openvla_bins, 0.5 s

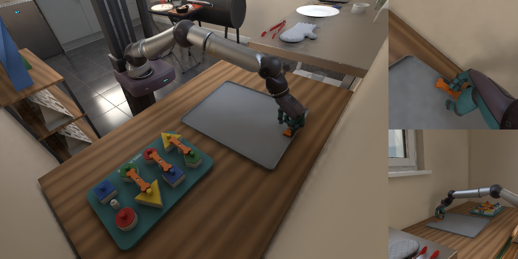R 360 -23 727, 7 69 72, 77 43 -48, 28, tips 15 25 124, 24 68 125, 6 68 125, -10 40 66, -22 39 59. Base. Camera 564, -7 -69 -72

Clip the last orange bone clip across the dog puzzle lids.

126 116 141 128 128 128 77 128 128 128 128 128 128 128 128 128 128 128 128 128 128 128 128 128 128
